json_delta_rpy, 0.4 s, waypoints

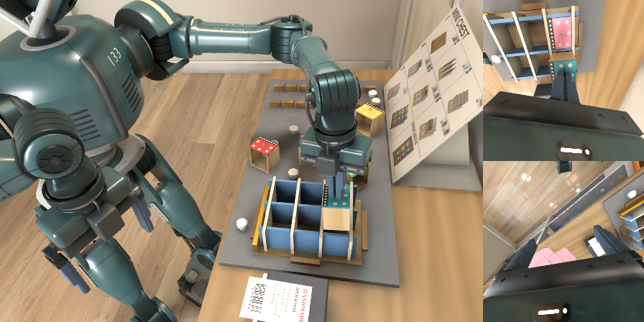R 373 -195 257, 0 0 -100, 0 100 0, 110. L 554 147 169, 8 -1 -100, 99 13 8, 3. Base. Camera 749 -303 706, -50 54 -68, 79 60 -11

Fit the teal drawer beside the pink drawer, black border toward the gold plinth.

{"left": {"position": {"x": -0.8, "y": -0.3, "z": -4.9}, "grip": 0.00}, "base": {"forward": -0.1, "left": 0.1, "turn_left": 0.0}}
